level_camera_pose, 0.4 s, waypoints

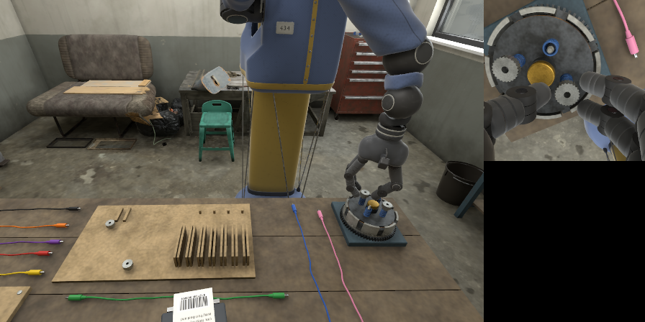R 360 465 533, 0 100 0, -88 0 47, 27, tips 0 -25 176, 15 24 178, -15 24 177. Base. Camera 579, 1 57 82, 100 -1 0
R590616383500600500412500547027t500500500i500500500m500500500 B500500500

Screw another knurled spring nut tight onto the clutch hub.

R590616384501600500407501464027
